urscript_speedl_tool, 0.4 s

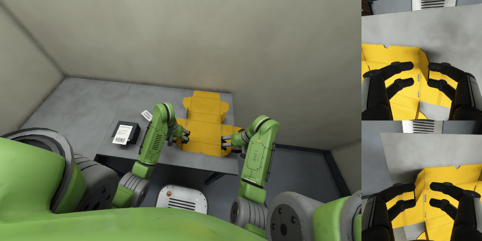R 257 675 251, -24 97 5, -96 -24 16, 25, tips 18 -18 129, 18 23 130, -18 23 130, -18 -20 130. L -7 675 296, 24 97 -4, -96 25 16, 25, tips 18 18 129, 18 -23 131, -18 -23 131, -18 19 129. Base. Head 10 58. Camera 736, 0 85 53, 100 0 0

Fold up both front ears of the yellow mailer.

speedl(in_tool([0.000, 0.000, 0.000, 0.00, 0.00, 0.00]), a=5) # right
rq_move(194) # right
set_thumb([0.000, -0.006, 0.002]) # right
set_index([0.000, 0.000, 0.000]) # right
set_middle([0.000, 0.000, 0.000]) # right
set_ring([0.000, -0.006, 0.002]) # right
speedl(in_tool([0.000, 0.000, 0.000, 0.00, 0.00, 0.00]), a=5) # left
rq_move(193) # left
set_thumb([0.000, 0.006, 0.004]) # left
set_index([0.000, 0.000, 0.000]) # left
set_middle([0.000, 0.000, 0.000]) # left
set_ring([0.000, 0.004, 0.001]) # left
set_base([0.000, 0.000, 0.000])
set_head([0.00, 0.00])
